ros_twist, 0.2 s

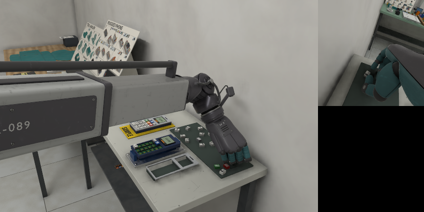R 774 -90 19, 36 -8 -93, -37 -93 -6, 3, tips 18 32 104, 18 64 105, 6 36 87, -8 31 78, -18 32 70. Base. Camera 176 -379 479, 63 64 -43, 72 -70 1

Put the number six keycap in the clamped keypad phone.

twist: {linear: {x: 0.026, y: -0.008, z: -0.032}, angular: {x: 0.00, y: 0.00, z: -0.04}}
gripper: {position: 0.006}
thumb: {thumb_x: 0.000, thumb_y: -0.010, thumb_z: 0.000}
index: {index_x: 0.001, index_y: 0.009, index_z: 0.005}
middle: {middle_x: 0.000, middle_y: 0.000, middle_z: 0.000}
ring: {ring_x: 0.000, ring_y: 0.000, ring_z: 0.000}
little: {little_x: 0.000, little_y: 0.000, little_z: 0.000}
cmd_vel: {linear: {x: 0.000, y: 0.000}, angular: {z: 0.00}}
